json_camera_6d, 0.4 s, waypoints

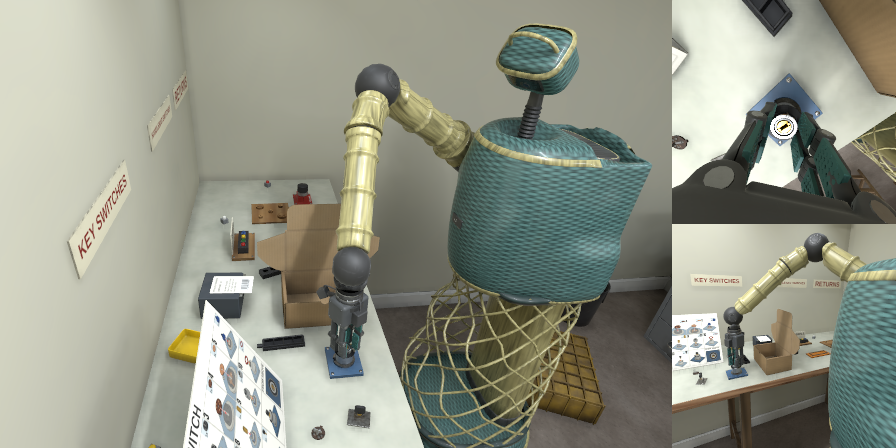R 23 293 1057, -5 86 50, 76 -29 58, 32. Base. Camera 850, 5 -86 -50
{"arm": {"position": [0.023, 0.293, 1.057], "rotation": [-0.648, -0.409, 0.643, 0.760, -0.293, 0.580], "gripper": 0.032}, "base": [0.000, 0.000, 0.000]}

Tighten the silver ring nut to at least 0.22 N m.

{"arm": {"position": [0.023, 0.293, 1.058], "rotation": [-0.641, -0.415, 0.645, 0.765, -0.283, 0.578], "gripper": 0.047}, "base": [0.000, 0.000, 0.000]}
